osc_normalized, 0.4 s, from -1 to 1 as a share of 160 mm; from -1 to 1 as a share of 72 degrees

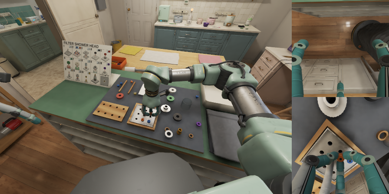R 459 -123 65, 0 0 -100, -96 28 0, 12, tips 0 -14 146, 13 8 146, -12 6 146. L 367 356 261, 0 0 -100, 0 -100 0, 142, tips 0 82 147, 71 -41 147, -71 -41 147. Base. Head -13 45. Camera 105 -17 555, 69 -16 -70, -22 -98 0

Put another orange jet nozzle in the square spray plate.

[-0.002, 0.000, -0.105, 0.000, 0.000, 0.000, 1.00, 0.000, 0.000, 0.000, 0.000, 0.000, 0.000, 0.000, 0.000, 0.000, 0.000, 0.000, 0.000, 0.000, 0.000, 0.000, -1.00, 0.000, 0.000, 0.000, 0.000, 0.000, 0.000, 0.000, 0.000, 0.000, 0.000, 0.000, 0.000, 0.000, 0.000]
